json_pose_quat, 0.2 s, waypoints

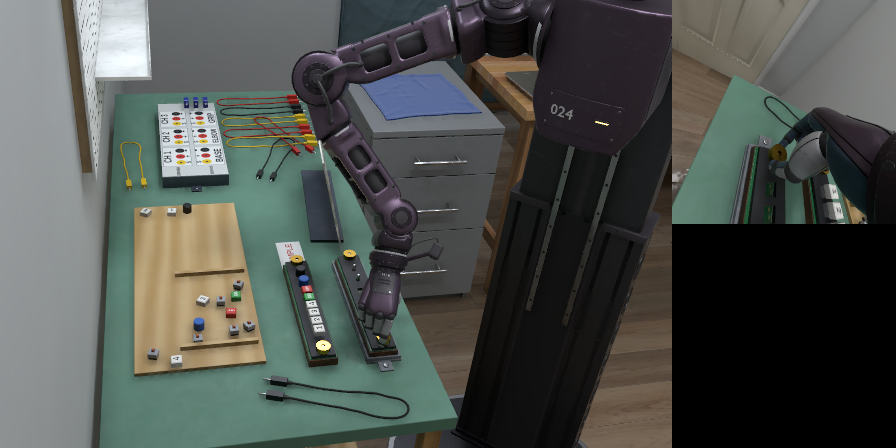R 325 -184 46, 0 0 -100, 93 36 0, 10, tips 13 23 104, 13 55 105, 6 38 53, -8 35 48, -18 35 43. Base. Camera 1223 226 896, -73 -42 -54, -54 84 7
{"arm": {"position": [0.325, -0.184, 0.046], "rotation": [0.001, 0.565, 0.825, 0.002], "gripper": 0.010, "thumb": [0.013, 0.023, 0.104], "index": [0.013, 0.055, 0.105], "middle": [0.006, 0.038, 0.053], "ring": [-0.008, 0.035, 0.048], "little": [-0.018, 0.035, 0.043]}, "base": [0.000, 0.000, 0.000]}

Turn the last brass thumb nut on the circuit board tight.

{"arm": {"position": [0.326, -0.184, 0.045], "rotation": [0.001, 0.506, 0.862, 0.003], "gripper": 0.013, "thumb": [0.013, 0.020, 0.104], "index": [0.014, 0.058, 0.105], "middle": [0.006, 0.037, 0.053], "ring": [-0.008, 0.034, 0.049], "little": [-0.018, 0.034, 0.044]}}
